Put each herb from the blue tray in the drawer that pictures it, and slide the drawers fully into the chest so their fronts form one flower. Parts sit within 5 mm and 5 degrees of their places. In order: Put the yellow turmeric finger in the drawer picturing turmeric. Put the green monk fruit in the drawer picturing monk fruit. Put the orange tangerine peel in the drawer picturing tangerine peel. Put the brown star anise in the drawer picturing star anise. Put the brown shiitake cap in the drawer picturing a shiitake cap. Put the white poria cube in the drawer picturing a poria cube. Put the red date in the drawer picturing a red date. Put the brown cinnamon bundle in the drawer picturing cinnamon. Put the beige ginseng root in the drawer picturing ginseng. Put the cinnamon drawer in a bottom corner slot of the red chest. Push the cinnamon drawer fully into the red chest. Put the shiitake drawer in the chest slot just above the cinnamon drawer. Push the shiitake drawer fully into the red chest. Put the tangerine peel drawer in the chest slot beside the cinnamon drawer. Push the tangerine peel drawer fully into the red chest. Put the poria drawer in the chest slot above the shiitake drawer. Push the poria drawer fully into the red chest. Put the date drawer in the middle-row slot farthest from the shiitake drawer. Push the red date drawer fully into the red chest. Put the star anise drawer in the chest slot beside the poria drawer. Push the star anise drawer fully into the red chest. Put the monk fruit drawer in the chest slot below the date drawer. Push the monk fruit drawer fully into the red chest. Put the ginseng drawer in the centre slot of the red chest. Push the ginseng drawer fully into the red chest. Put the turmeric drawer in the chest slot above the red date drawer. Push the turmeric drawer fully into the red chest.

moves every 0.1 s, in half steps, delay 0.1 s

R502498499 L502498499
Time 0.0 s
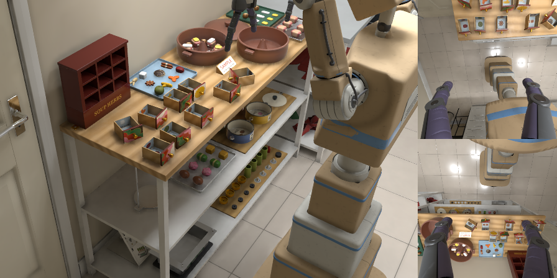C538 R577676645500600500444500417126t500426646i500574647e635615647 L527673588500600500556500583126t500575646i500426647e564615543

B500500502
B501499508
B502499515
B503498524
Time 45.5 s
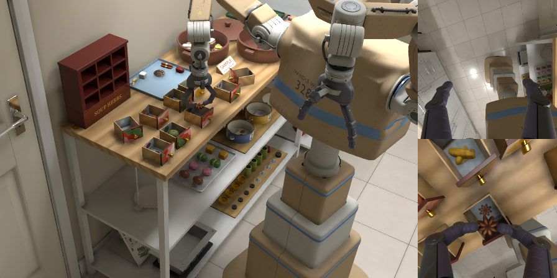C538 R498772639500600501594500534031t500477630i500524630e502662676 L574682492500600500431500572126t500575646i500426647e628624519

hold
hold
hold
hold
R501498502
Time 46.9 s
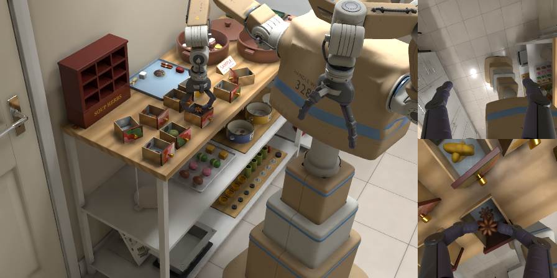C538 R497777639500600500594500533031t500477630i500524630e500666676 L574682492500600500431500572126t500575646i500426647e628624519

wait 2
Rt500504498i500493497
Rt500501499i500498499
Rt500499500i500501500
Rt500497500i500503500
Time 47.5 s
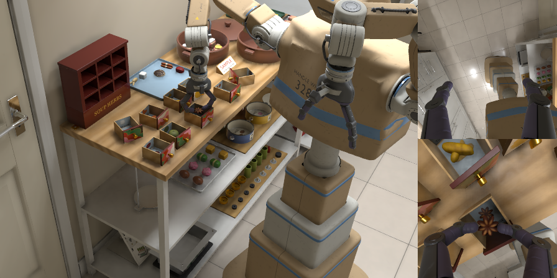C538 R497777639500600500594500533031t500477630i500524631e500666677 L574682492500600500431500572126t500575646i500426647e628624519

Rt500495501i500505500
Ri500504500
hold
Rt500498500
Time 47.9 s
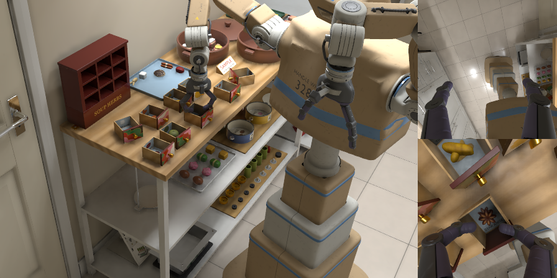C538 R497777639500600500594500533038t500473630i500527630e500666677 L574682492500600500431500572126t500575646i500426647e628624519

hold
hold
R502496499
R502484499
R501470502t500499500
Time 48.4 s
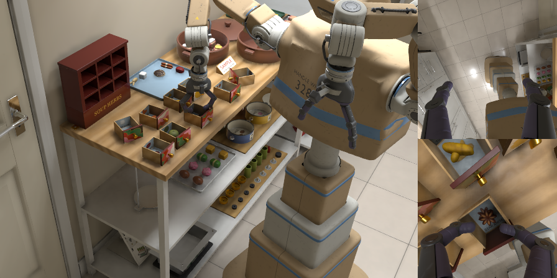C538 R497777639500600500594500533040t500472630i500528630e500666676 L574682492500600500431500572126t500575646i500426647e628624519

R496458514500498500500
R489456528
R475468549500494500500
R463482571500492500500
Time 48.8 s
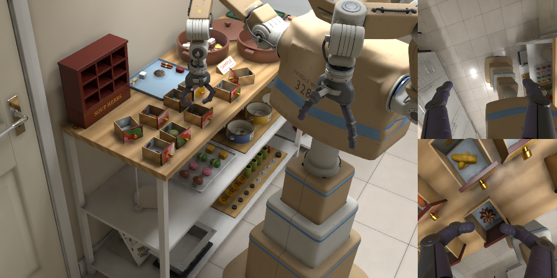C538 R496770642500600500594500534041t500471630i500529630e505659677 L574682492500600500431500572126t500575646i500426647e628624519

R455494585500490500500
R450496597502488501500
R450496598502488501500
R450496598502488501500
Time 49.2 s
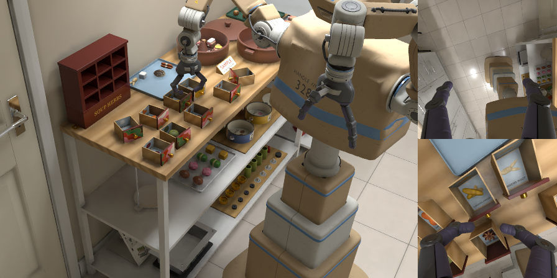C538 R486768658500600499591500541041t500471630i500529630e513654682 L574682492500600500431500572126t500575646i500426647e628624519

R449496600502488501500
R450496597502488501500
R450496598502488501500
R447496600500486500500
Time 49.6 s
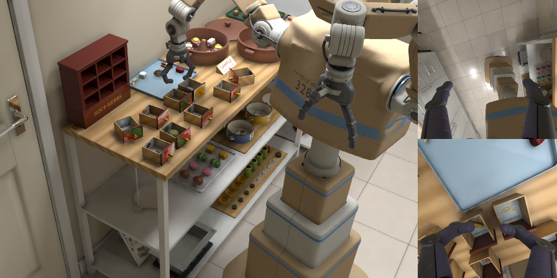C538 R476768679501600500588500548041t500471630i500529630e514655683 L574682492500600500431500572126t500575646i500426647e628624519

R449498600502488501500
R448496598501488502500
R451496595501488502500
R452498591501488502500
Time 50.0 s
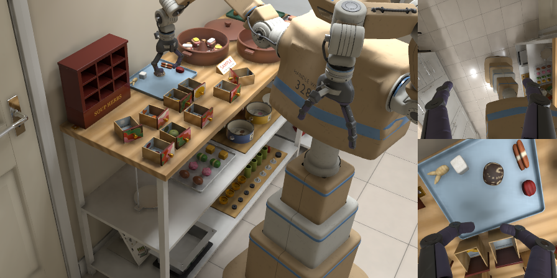C538 R465768699501600500583499556041t500471630i500529630e509662684 L574682492500600500431500572126t500575646i500426647e628624519

R462510575501492502500
R474520553501494502500
R488528532
R496526515
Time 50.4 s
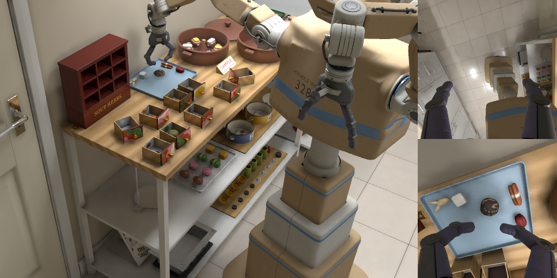C538 R456771714501600500579500561041t500471630i500529630e502675683 L574682492500600500431500572126t500575646i500426647e628624519

R501516504
hold
hold
hold
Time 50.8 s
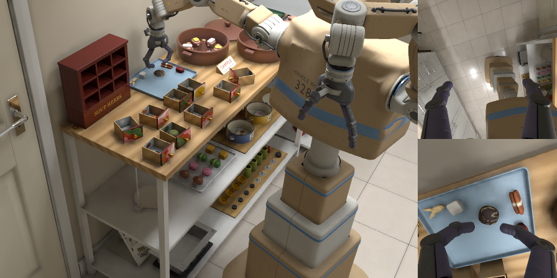C538 R455775716500600500579500562041t500471630i500529630e501680683 L574682492500600500431500572126t500575646i500426647e628624519

hold
hold
R505494497
hold
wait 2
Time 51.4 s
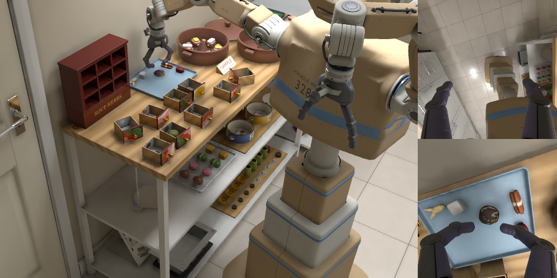C538 R455775716500600500579500562041t500471630i500529630e501679683 L574682492500600500431500572126t500575646i500426647e628624519

R506496500500486500500t500494504i500507505
R506496502500470500500
R506496502500454500500
R505498503500444500500t500498501
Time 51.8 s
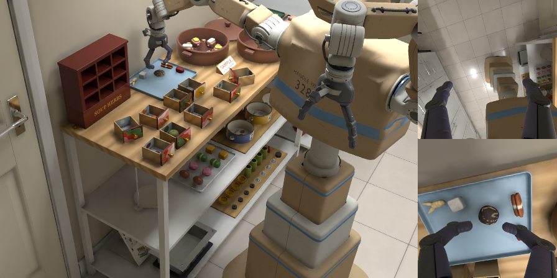C538 R455775716500600500569500572052t500466633i500534635e501679683 L574682492500600500431500572126t500575646i500426647e628624519

R503498503500450500500
R503496503500462500500
R504496499499480502500
hold
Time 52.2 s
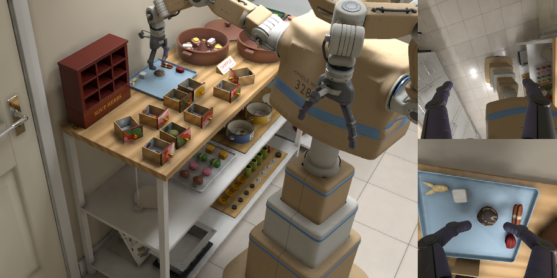C538 R455775717501600501543499590054t500465634i500535635e500679682 L574682492500600500431500572126t500575646i500426647e628624519

hold
R504496501500500500500
hold
hold
